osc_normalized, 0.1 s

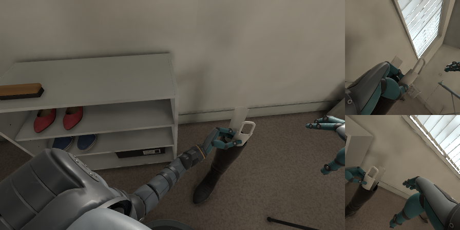R 510 -125 665, 25 18 -95, 78 55 31, 96, tips 15 -12 123, 21 106 124, 4 106 125, -13 107 122, -28 104 102. L 515 51 523, 51 -86 3, -80 -48 -36, 0, tips 17 -37 123, 22 -51 124, 3 -47 123, -12 -44 120, -27 -57 109. Camera 114 47 1032, 51 40 -76, 62 -79 0

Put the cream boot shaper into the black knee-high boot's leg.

[0.000, 0.000, 0.000, 0.000, 0.000, 0.000, -1.00, 0.000, 0.000, 0.000, 0.000, 0.000, 0.000, 0.000, 0.000, 0.000, 0.000, 0.000, 0.000, 0.000, 0.000, 0.000, 0.001, 0.000, 0.004, 0.000, 0.000, 0.000, 1.00, 0.000, 0.000, 0.000, 0.003, -0.011, 0.002, -0.001, -0.010, 0.002, 0.001, -0.010, 0.002, 0.001, -0.009, 0.001]
